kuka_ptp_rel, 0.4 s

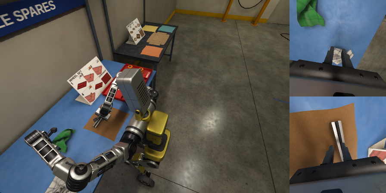R joints 107 9 -101 110 -103 81 12, 409 34 49, 44 1 -90, 90 0 44, 25. L joints -23 126 30 85 -57 95 -76, 420 405 202, 0 0 -100, -100 0 0, 25. Torso joints 310. Base. Camera -161 475 1005, 25 -63 -74, -93 -37 0

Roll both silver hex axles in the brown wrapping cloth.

R: PTP_REL {A1 0.61, A2 0.15, A3 0.71, A4 0.45, A5 0.79, A6 0.58, A7 0.08}
